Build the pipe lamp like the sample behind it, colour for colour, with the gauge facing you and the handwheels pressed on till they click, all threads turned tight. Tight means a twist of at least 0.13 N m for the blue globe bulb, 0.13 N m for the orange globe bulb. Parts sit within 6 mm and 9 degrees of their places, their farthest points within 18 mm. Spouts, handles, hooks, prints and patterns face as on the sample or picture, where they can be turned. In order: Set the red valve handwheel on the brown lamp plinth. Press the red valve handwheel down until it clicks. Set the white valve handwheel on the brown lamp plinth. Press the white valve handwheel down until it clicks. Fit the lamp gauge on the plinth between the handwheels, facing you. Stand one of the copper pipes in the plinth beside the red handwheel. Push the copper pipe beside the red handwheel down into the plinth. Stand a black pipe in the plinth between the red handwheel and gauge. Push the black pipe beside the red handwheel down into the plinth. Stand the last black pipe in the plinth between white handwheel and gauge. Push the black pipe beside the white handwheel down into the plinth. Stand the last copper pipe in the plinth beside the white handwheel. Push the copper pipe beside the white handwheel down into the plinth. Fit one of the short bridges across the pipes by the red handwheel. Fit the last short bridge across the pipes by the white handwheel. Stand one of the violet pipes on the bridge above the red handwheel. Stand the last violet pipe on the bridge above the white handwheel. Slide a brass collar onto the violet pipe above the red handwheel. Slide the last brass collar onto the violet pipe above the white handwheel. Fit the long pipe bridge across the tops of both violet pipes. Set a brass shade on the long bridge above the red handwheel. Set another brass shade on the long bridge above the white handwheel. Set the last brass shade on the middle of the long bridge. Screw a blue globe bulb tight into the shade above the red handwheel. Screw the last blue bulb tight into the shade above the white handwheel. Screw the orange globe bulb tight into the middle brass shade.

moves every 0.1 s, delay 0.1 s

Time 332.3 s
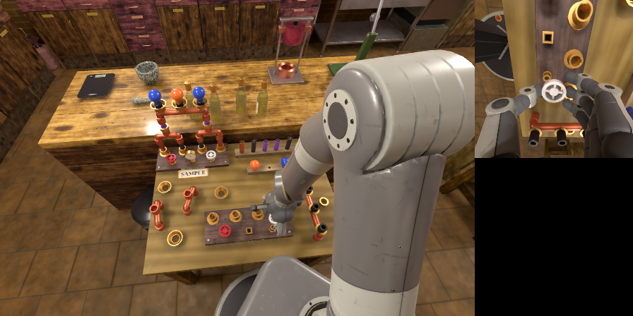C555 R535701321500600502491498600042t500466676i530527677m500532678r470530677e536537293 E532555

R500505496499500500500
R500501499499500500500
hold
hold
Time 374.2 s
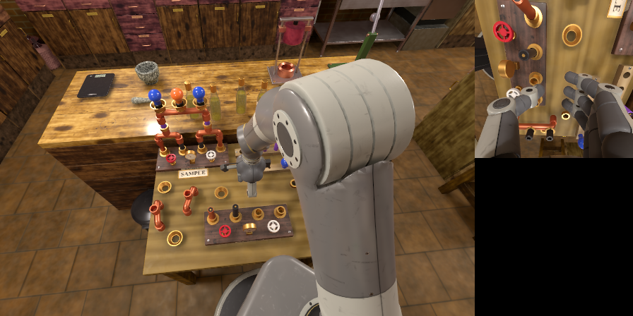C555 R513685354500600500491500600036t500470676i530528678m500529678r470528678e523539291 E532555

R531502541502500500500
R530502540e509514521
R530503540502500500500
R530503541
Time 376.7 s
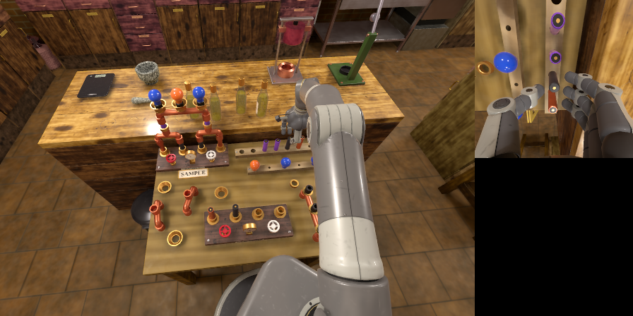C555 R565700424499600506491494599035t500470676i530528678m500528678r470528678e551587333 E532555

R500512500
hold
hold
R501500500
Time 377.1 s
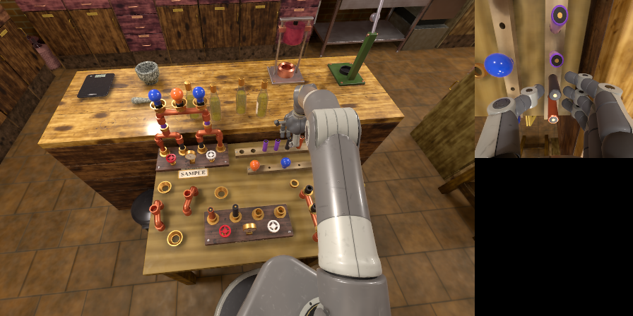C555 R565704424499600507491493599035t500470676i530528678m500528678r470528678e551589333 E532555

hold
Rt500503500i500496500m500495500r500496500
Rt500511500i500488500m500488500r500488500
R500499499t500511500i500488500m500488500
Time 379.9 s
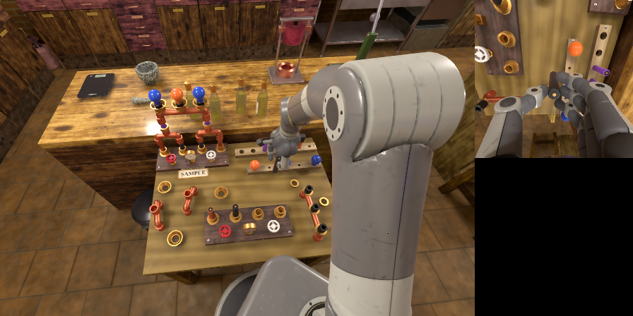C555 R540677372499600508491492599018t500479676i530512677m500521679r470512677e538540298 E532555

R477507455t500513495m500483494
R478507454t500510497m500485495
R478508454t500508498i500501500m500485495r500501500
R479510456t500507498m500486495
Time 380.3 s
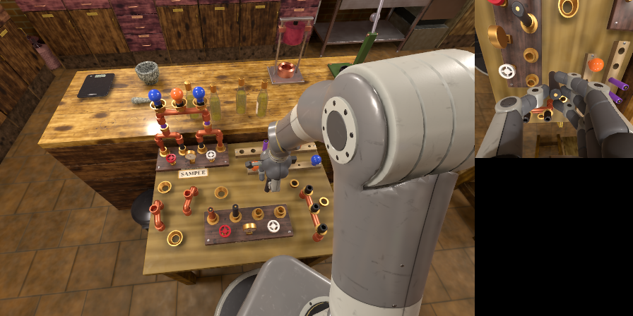C555 R529681349499600508491492599018t500480676i530509676m500522680r470509676e533533285 E532555

R482512462t500506498i500502501r500502501
R485512470t500505499i500502501m500487496r500502501
R491511481t500504499i500502501m500488496r500502501
R496509490i500502500r500502500
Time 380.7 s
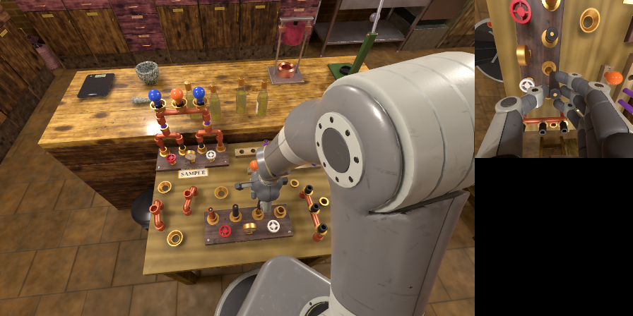C555 R522686337500600507491493599018t500479677i530511677m500521680r470511677e530531282 E532555

R498505496t500504499i500502501m500490497r500502501
Rt500503499i500502501r500502501
Rm500491497
Ri500501500r500501500
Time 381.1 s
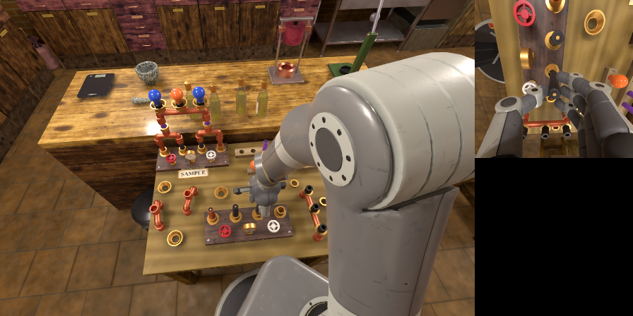C555 R522687335499600507491493599019t500478677i530513678m500521680r470513678e529532283 E532555

R501501501i500501500r500501500
R500504501498500499500
R500507502496500498500
R500508502497500498500t500505498m500491497
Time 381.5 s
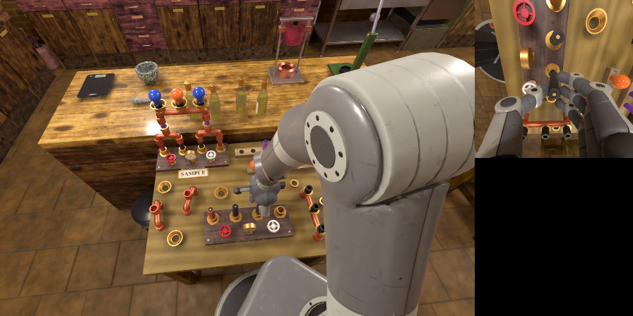C555 R522689335500600505491495599019t500478677i530514678m500521680r470514678e528533284 E532555

R500508501t500506498i500499500r500499500
R500507500
R500506499m500489496
Rm500490497
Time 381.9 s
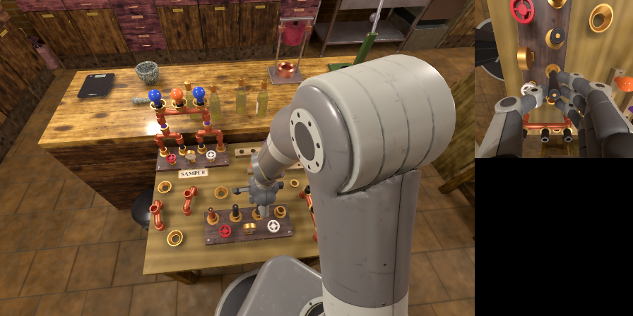C555 R522692336502600503491497600018t500479677i530513678m500521680r470513678e526535288 E532555

hold
Rt500506498
hold
R500502500t500504499m500493498
Rt500501500m500498500
R500501501t500499500i500501500m500501500r500501500
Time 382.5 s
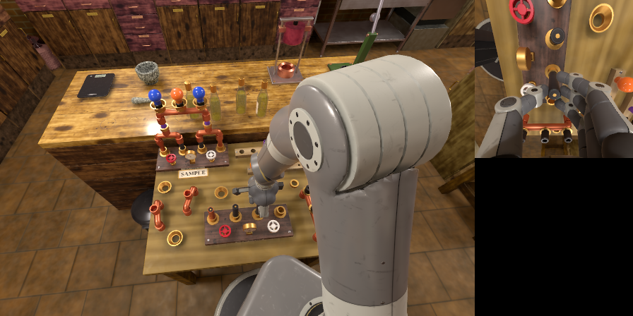C555 R522693336502600503491497600018t500479677i530513678m500521680r470513678e526536288 E532555

Rt500498500i500503500m500502500r500503500
R500500501t500496500i500504500m500503500r500504500
Rt500496500i500505500m500504500r500505500
R500498501t500493499i500510500m500505499r500509500
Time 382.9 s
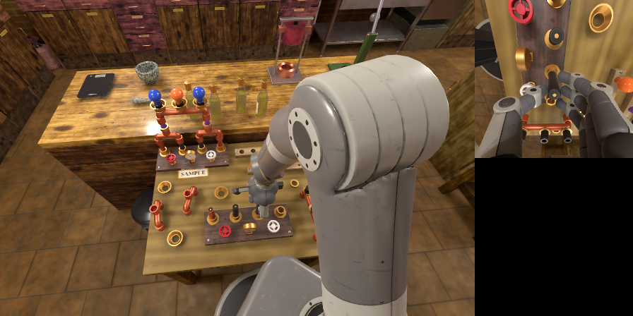C555 R521693336502600503491497600024t500476677i530516678m500523680r470516678e526536288 E532555

R501495500499500500500t500497499m500502498r500508500
R501491500
R500486500498500501500m500499499
R500481500497500501500
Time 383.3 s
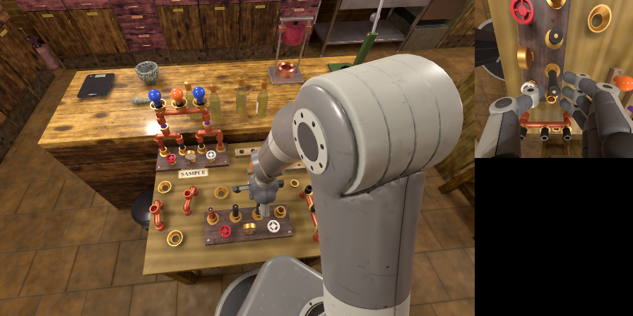C555 R522690336501600502491498600030t500472676i530525678m500526678r470524678e527535287 E532555

R500484501497500501500r500501500
R500490501
R500495500
R500498500499500500500
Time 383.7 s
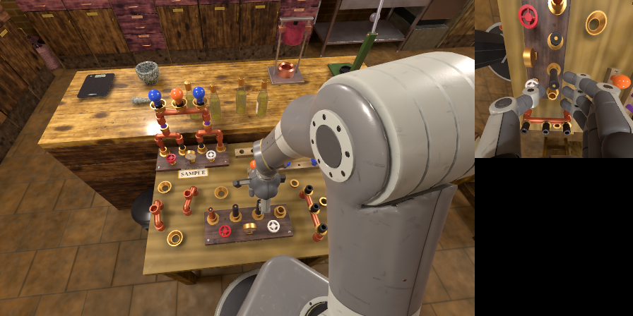C555 R522684336500600499491501600030t500472676i530525678m500526678r470525678e529532283 E532555

hold
hold
R500501500t500505500i500497500m500496500r500497500
Rt500512500i500489500m500488500r500489500
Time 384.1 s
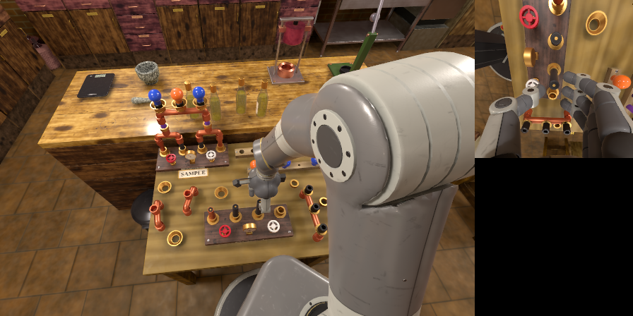C555 R521684336500600498491502600030t500472676i530525678m500526678r470525678e530532283 E532555

R500501500t500512500i500489500r500489500
R500502500t500503499i500499500m500499500r500499500
R500502500t500513495i500494498m500494498r500494498
R500501500t500504499i500499500m500498500r500499500
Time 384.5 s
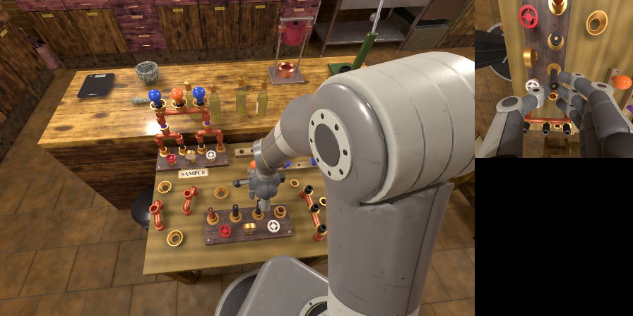C555 R521684336500600498491502600010t500483675i530517678m500517678r470517678e529533284 E532555

R500501500t500513495i500492498m500492498r500492498
R500502500t500519491i500489496m500489496r500489496
R500504500t500498501i500501500m500500501r500501500
R500506500t500498502i500502501m500499500r500502501
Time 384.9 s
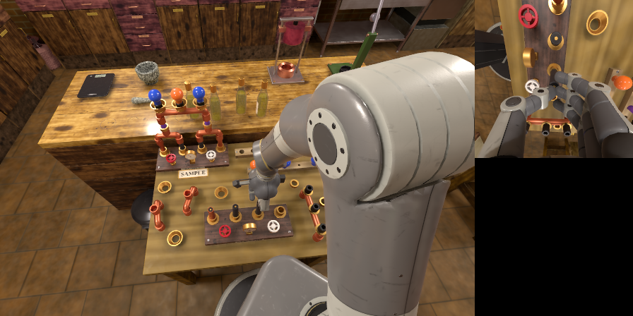C555 R521686336500600498491502600000t500494671i530508675m500512677r470508675e529533285 E532555

R500508499t500492504i500505503m500500501r500505503
R500509499t500498501i500501501m500499499r500501501
R500510499t500499501i500499500m500498499r500499500
R500511500t500494503i500500501m500500501r500500501
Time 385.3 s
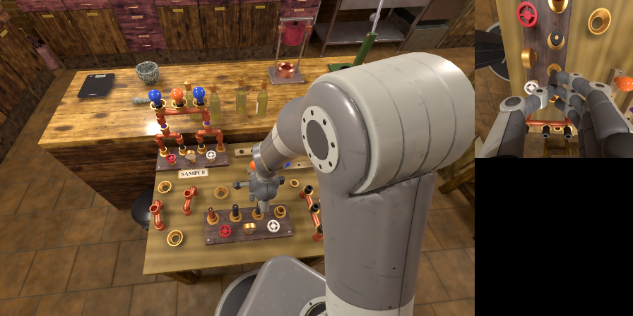C555 R521688336500600498491502600000t500491673i530512677m500512677r470512677e528535287 E532555

R500512500t500493504m500500501
R500512500t500492504
R500512500t500493504
R500512500t500493503
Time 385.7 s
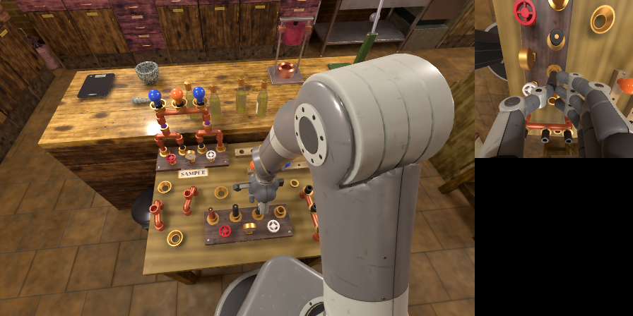C555 R521691337500600498491502600001t500488674i530513678m500513678r470513678e528536290 E532555

R500515500
R500517500t500491505
Rt500488506
Rt500487507
Rt500486508
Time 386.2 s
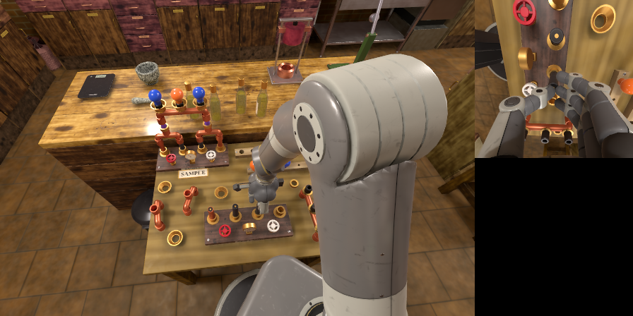C555 R521692337500600497491503600000t500490672i530513678m500513678r470513678e527537292 E532555

Rt500485508m500499499
Rt500478508i500505500m500504499r500505500
R500511499t500467507i500513500m500514499r500513500
R500504500t500460506i500515500m500516500r500515500
R503492502501500500500t500461505m500511501e500495492
R507477509t500490500
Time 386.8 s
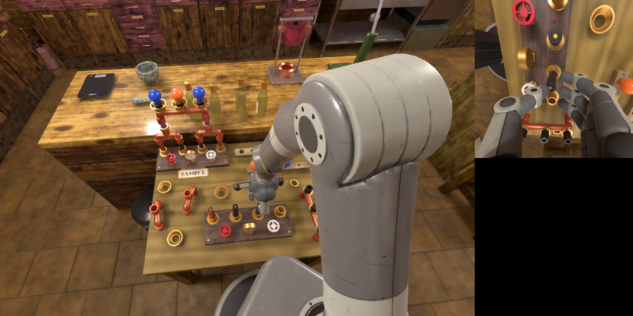C555 R522692337500600497491503600030t500470678i530523678m500524677r470523678e528537290 E532555

R515477523502500501500t500509497
R525488537502500500500t500515497
R529497545501501500500t500512498
R529500545501501500500
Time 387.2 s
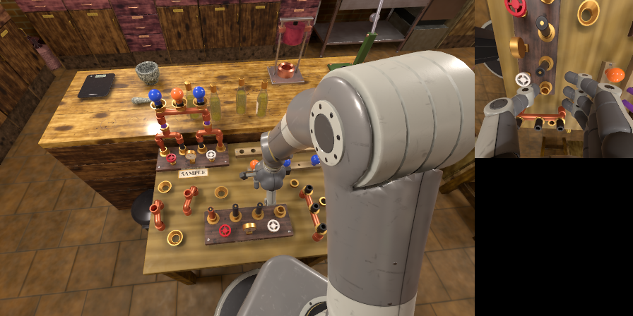C555 R528684347500600500491500600042t500463677i530528678m500528678r470528678e531535289 E532555

R529502544502500500500
R529503544
R529503545
R529503545502500500500
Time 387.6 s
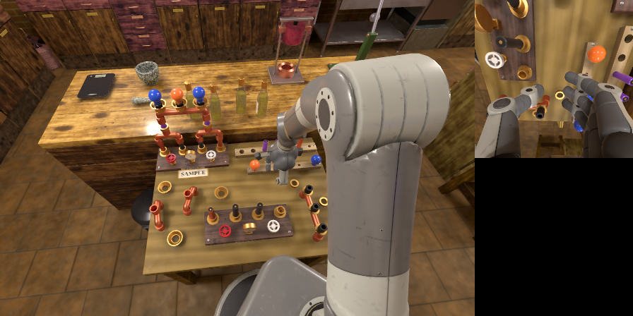C555 R541685366500600501491499600036t500469676i530528678m500528678r470528678e537542300 E532555

R529503544e511521523
R529503543502500500500e511522523
R529503544502500500500e513523523
R529503544502500500500
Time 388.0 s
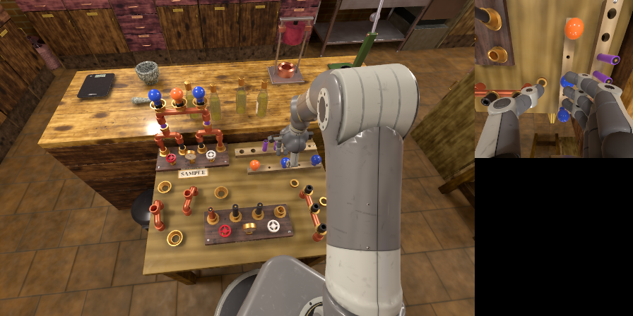C555 R556686389499600502491498600035t500469676i530528678m500528678r470528678e544555314 E532555

R529503544502500500500
R529504544502500500500
R529505544502500500500
R528507543502500500500
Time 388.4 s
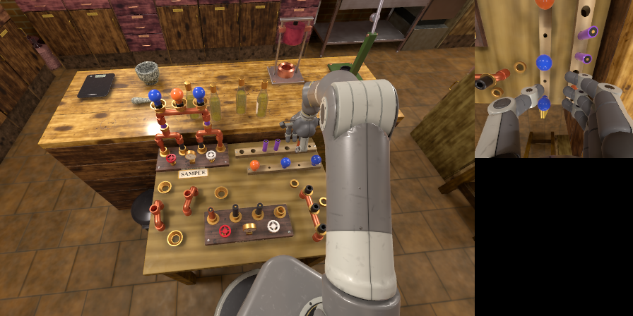C555 R568688406499600504491496600035t500469676i530528678m500528678r470529678e550565322 E532555

R525509537502500500500
R520510530503500500500
R512510520
R506509510
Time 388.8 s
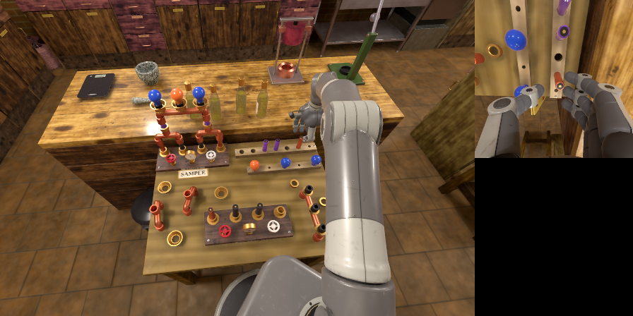C555 R579692423499600505491495599035t500469676i530528678m500528678r470529678e558583331 E532555

R502505504
hold
R500499500501500500500
hold
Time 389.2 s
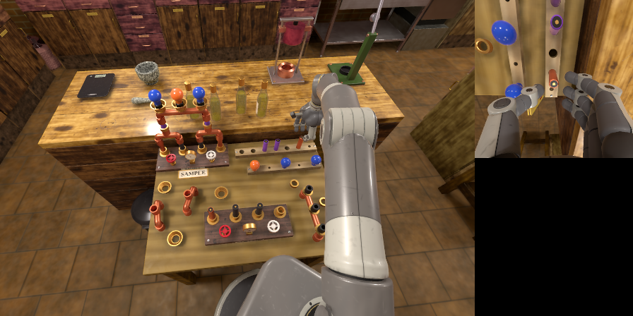C555 R581694425499600507491493599035t500469676i530529678m500528678r470529678e559587332 E532555

R500501500
R499506500
R499512500
R499518500
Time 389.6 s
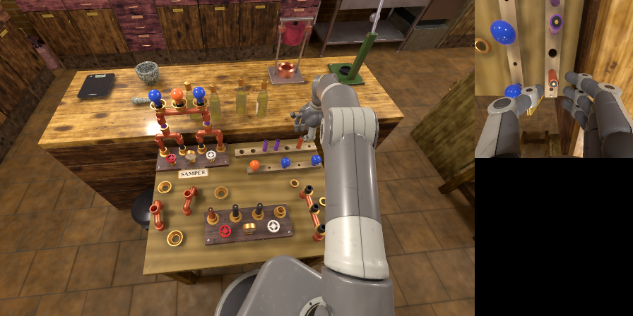C555 R581695426499600507491493599035t500469676i530529678m500528678r470529678e559588332 E532555

R499521500
R499518500
R500511501
R500506500
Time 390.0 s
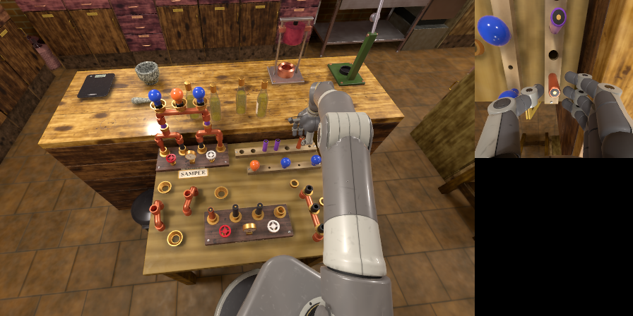C555 R580703425499600507491493599035t500469676i530529678m500528678r470529678e559593333 E532555

hold
hold
hold
R501499500t500510500i500491500m500491500r500491500
Rt500504499i500498499m500498499r500498499
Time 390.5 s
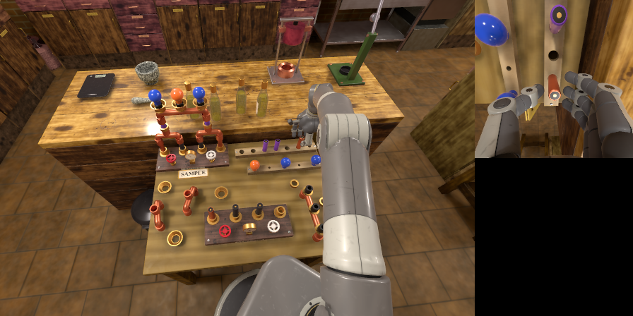C555 R580705426499600507491493599035t500469676i530529678m500528678r470529678e559594334 E532555

R500499499t500513496i500493498m500493498r500493498
Rt500506500i500494500m500494500r500494500
R499500499t500504501i500496501m500496501r500496501
Rt500497501i500497501m500502500r500497501
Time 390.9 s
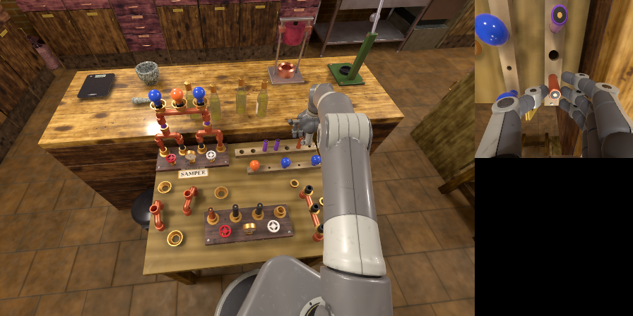C555 R580705425499600507491493599020t500479675i530521677m500522678r470521677e559593334 E532555

Rt500502499m500497499
R500500500t500514494i500493497m500491497r500493497
R500495500t500524489i500488495m500485495r500488495
R500487500t500528486i500486494m500482493r500486494
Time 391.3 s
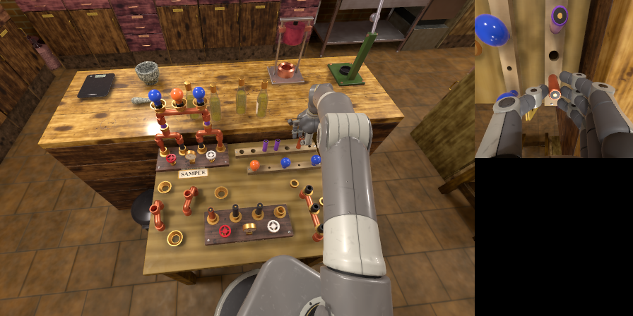C555 R580705425499600507491493599019t500479675i530517678m500522678r470517678e559593334 E532555

R500476499t500524488i500491496m500479493r500491496
R500467496t500521490m500475492
R496459488500500500500t500518492i500498500m500471490r500498500
R491458478t500516493m500469489
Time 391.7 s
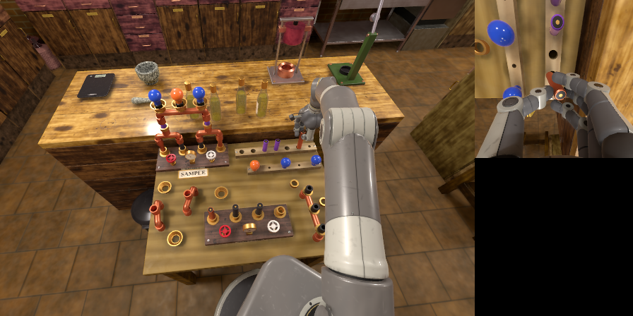C555 R580695425499600507491493599016t500489672i530505672m500528680r470505672e559586332 E532555

R487466466t500514494e485449476
R484477457t500513495i500500501m500473491r500500501
R482486453t500511496i500502501m500476492r500502501
R482492452t500508497i500503502m500477493r500503502
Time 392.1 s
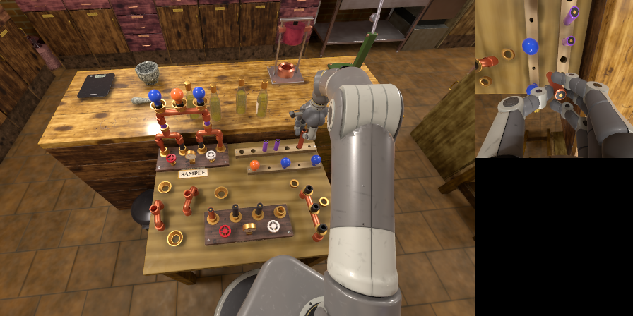C555 R573680408499600508491492599016t500488673i530504673m500528680r470504673e552559318 E532555

R482497451t500506498i500504502m500479494r500504502
R481499451t500504499i500504502m500480494r500504502
R481499450t500503499i500504501m500482494r500504501
R482499450t500502499i500504501m500484495r500504501
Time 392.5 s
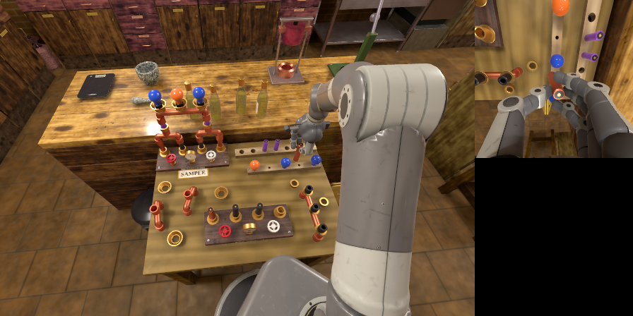C555 R566678389499600508491492599017t500485675i530508675m500526680r470508675e549548308 E532555

R481500451t500502499i500504501m500486495r500504501
R481500452i500503501m500485495r500503501
R481500452t500507497i500500501m500484494r500500501
R482501451t500512495i500498499m500483494r500498499
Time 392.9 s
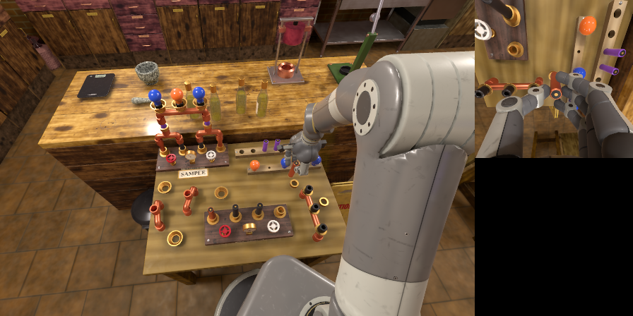C555 R557678367499600508491492599018t500481676i530512676m500523679r470512676e545537295 E532555

R482504451t500514495i500496499r500496499
R482508454t500513495i500497499m500483494r500497499
R485514462
R489518471t500510496i500501500m500484495r500501500
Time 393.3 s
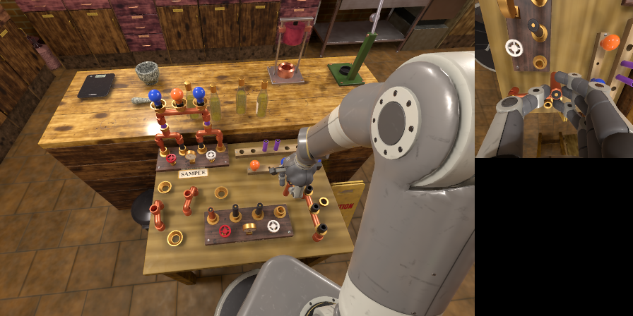C555 R548681344499600508491492599017t500483675i530509675m500524679r470509675e543530283 E532555

R494517483t500509497
R498513493t500508497m500485495
Rm500483494
R500501500
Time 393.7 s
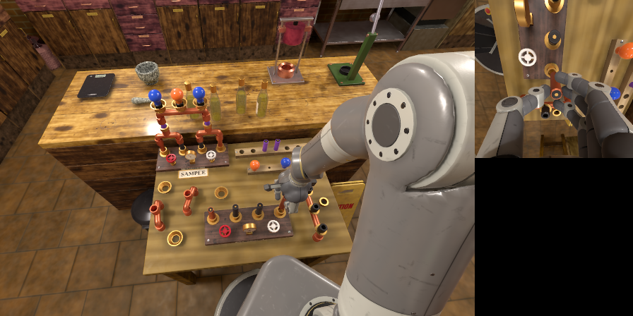C555 R546688337499600507491493599018t500482676i530510675m500524679r470510675e542531285 E532555

hold
hold
R500504500498500500500e495504505
R499508500497500500500
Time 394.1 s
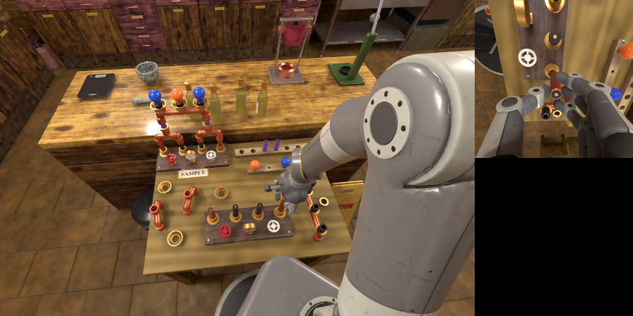C555 R546688337499600507491493599018t500482676i530510676m500524679r470510676e542532285 E532555

R499509500497499500500
R500507500
R501507499
R500506500
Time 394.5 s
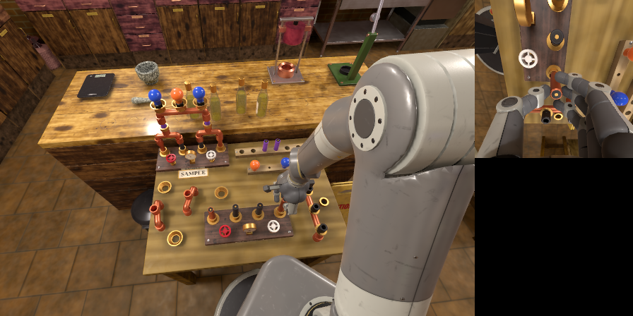C555 R545691337499600503490497599018t500482676i530510676m500524679r470510676e541534290 E532555

R500504500
hold
Rt500510497m500482494
Ri500499500r500499500
Rt500508498m500486496
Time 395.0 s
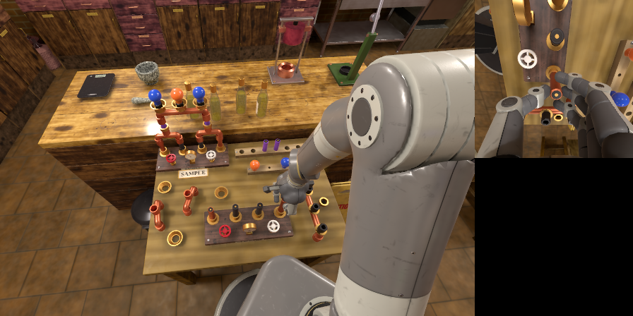C555 R545692337499600504490496599017t500482675i530510676m500523679r470510676e541535291 E532555

R500502500t500503499i500499500m500495499r500499500
R500502501t500499500i500501500m500501500r500501500
R500501501t500498500i500503500m500502500r500503500
R501500501t500497500i500505500m500503500r500505500
Rt500496499i500506500m500504499r500506500
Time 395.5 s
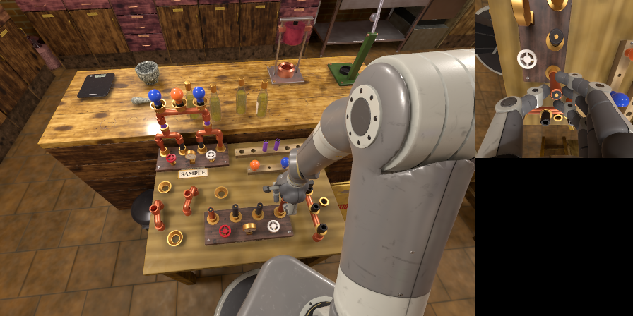C555 R545692337499600503490496599022t500480676i530512675m500526679r470512675e541535291 E532555

R500499501t500492500i500510502m500504500r500510502
R500496501i500510502m500500499r500510502
R500492501499500500500i500508502m500497500r500508502
R500486502497501499500t500498500i500505501r500505501
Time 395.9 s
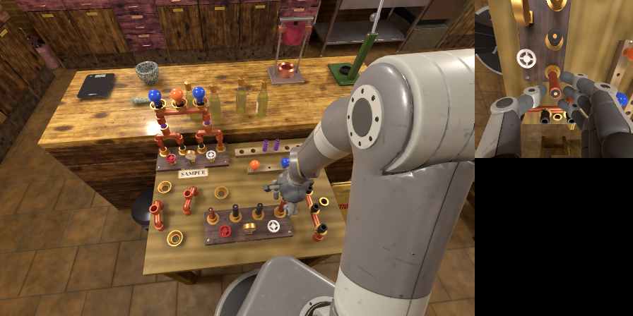C555 R545690338499600503490497599031t500473676i530522677m500528678r470522677e541534290 E532555

R499482503496501499500m500498500
R499484502
R500490501498499500500
R500495501
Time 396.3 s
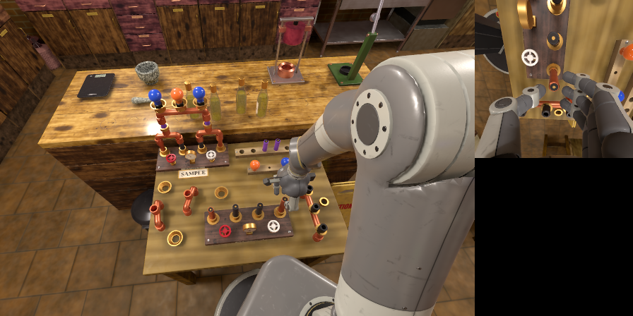C555 R545684339500600499491501600030t500473676i530524678m500526679r470524678e540532286 E532555

hold
hold
hold
Rt500504500i500497500m500495499r500497500
R500501500500501499500t500512500i500489500m500487499r500489500
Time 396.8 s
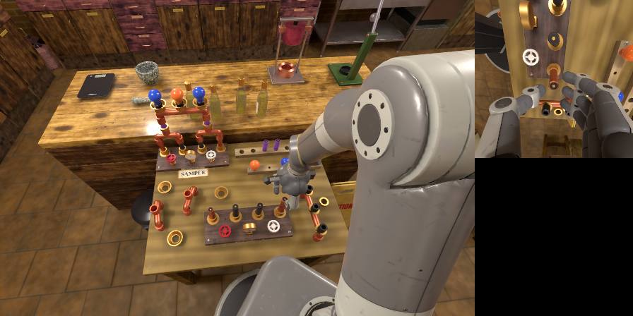C555 R545684339500600498490502600030t500473676i530524678m500526678r470524678e540532286 E532555

R500502500i500489500m500488500r500489500
R500502500500500500500t500503499i500499500m500498500r500499500
R501502500t500512495i500494498m500494498r500494498
Rt500503499i500498499m500498499r500498499
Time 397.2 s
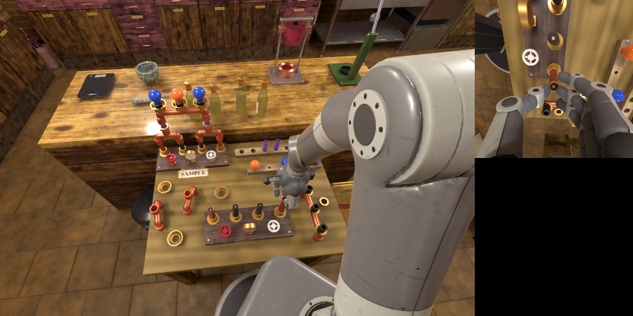C555 R545684339501600498491502600010t500482675i530517678m500516678r470517678e539532287 E532555

R500501499t500512496i500492498m500492498r500492498
R500502499t500519491i500489496m500489496r500489496
R501504500t500523488i500487495m500487495r500487495
R500506500t500493504i500505503m500503502r500505503
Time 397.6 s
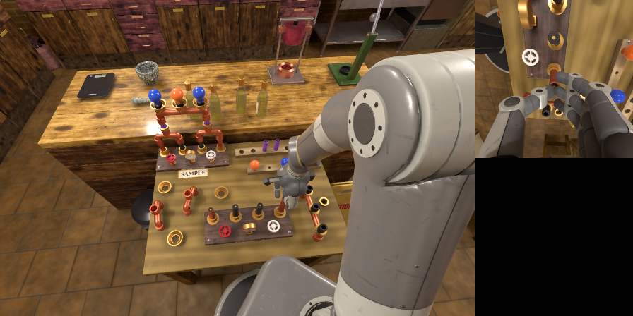C555 R545685339500600498491502600000t500492672i530509676m500511676r470509676e539533287 E532555

R500507499t500492504i500508504m500501501r500508504
R500510498t500490504m500502502
R500513498i500503501r500503501
R500514499t500496502
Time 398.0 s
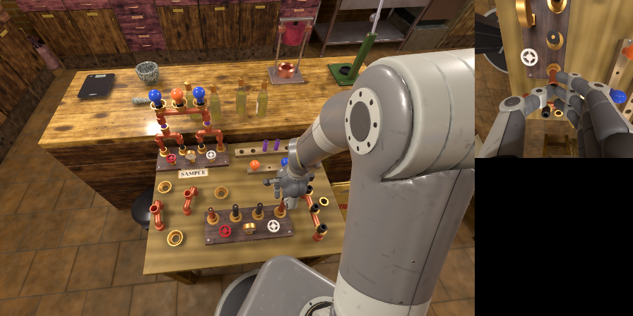C555 R546687339500600499491501600000t500487674i530511677m500510675r470511677e539534289 E532555

R500514498t500501500i500499500m500506503r500499500
R500514498t500507498i500496499m500503502r500496499
R500515498t500511496i500494498m500500501r500494498
R500515499
